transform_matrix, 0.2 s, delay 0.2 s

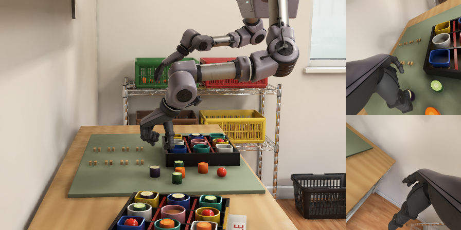R 340 -379 190, 0 0 -100, 100 0 0, 96, tips 15 -12 123, 26 105 124, 5 106 125, -16 106 122, -40 102 103. L 430 453 91, 0 0 -100, -71 70 0, 29, tips 15 -16 109, 24 -76 110, 5 -44 74, -11 -40 66, -27 -37 59. Base. Camera 490 1859 478, -7 -98 -20, -100 7 0
right matrix: 0.000 1.000 0.000 0.340 1.000 0.000 0.000 -0.379 0.000 0.000 -1.000 0.190; gripper: 0.096; thumb: 0.015 -0.012 0.123; index: 0.026 0.105 0.124; middle: 0.005 0.106 0.125; ring: -0.016 0.106 0.122; little: -0.040 0.102 0.103
left matrix: -0.705 -0.710 0.000 0.430 -0.710 0.705 -0.001 0.453 0.001 -0.001 -1.000 0.091; gripper: 0.029; thumb: 0.015 -0.016 0.109; index: 0.024 -0.076 0.110; middle: 0.005 -0.044 0.074; ring: -0.011 -0.040 0.066; little: -0.027 -0.037 0.059
base: 0.000 0.000 0.000

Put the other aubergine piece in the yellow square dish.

right matrix: 0.000 1.000 0.000 0.340 1.000 0.000 0.000 -0.380 0.000 0.000 -1.000 0.190
left matrix: -0.704 -0.710 0.000 0.444 -0.710 0.704 0.004 0.480 -0.003 0.003 -1.000 0.049; gripper: 0.030
